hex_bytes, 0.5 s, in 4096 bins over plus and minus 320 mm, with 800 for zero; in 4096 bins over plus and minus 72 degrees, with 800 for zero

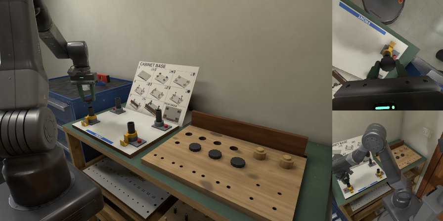R -384 298 925, 0 100 0, -100 0 6, 43. Base. Camera 443, -1 37 93, 100 4 0

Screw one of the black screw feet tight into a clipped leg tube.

8097FC86E800800800B24800800800
